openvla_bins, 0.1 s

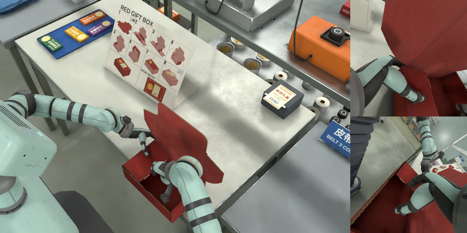R -40 205 1076, 2 60 80, -65 -60 47, 62, tips 13 2 105, 17 76 105, 3 76 105. L -66 121 1196, 56 80 -20, -62 24 -75, 81, tips 13 7 103, 18 -89 104, 3 -90 105. Base. Camera 1870, -1 -62 -78

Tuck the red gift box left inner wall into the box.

120 123 130 128 128 128 197 128 128 128 128 128 128 128 128 128 128 128 128 128 128 128 255 128 128 128 128 128 128 128 128 128 128 128 128
